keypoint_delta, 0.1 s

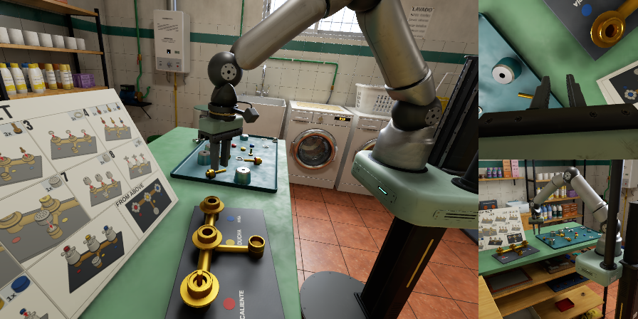R -30 241 531, -1 100 0, -62 0 -78, 25. Base. Camera 1210, 3 39 92, 100 -8 0

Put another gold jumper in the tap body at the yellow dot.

R499504566504500500502500501 B500500500
